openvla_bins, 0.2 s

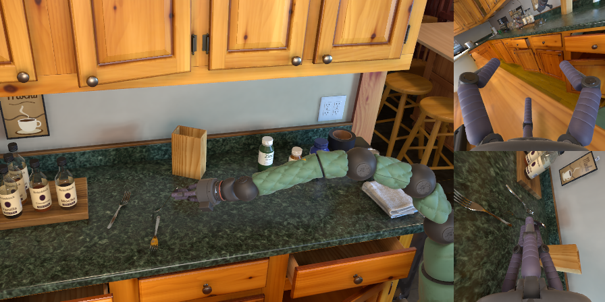R -162 142 1602, -91 11 41, -29 -87 -41, 10. L 673 517 1118, -89 -21 40, 44 -55 71, 102. Camera 1133, 4 -85 -53

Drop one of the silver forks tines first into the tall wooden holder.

127 134 131 128 128 128 0 128 128 128 128 128 128 255
